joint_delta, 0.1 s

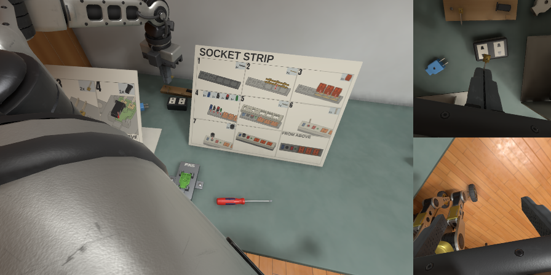R joints 27 105 -4 129 -64 99 -143, 270 -353 1141, 0 0 -100, 0 -100 0, 110. L joints 93 86 -107 88 -92 74 21, 378 535 935, 4 5 -100, 31 -95 -3, 0. Torso joints 465. Base. Head 46 53. Camera 92 53 1330, 42 43 -80, 72 -70 0

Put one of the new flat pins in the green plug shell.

R499500500500500500500500 L520549538614475562335499 B500500500
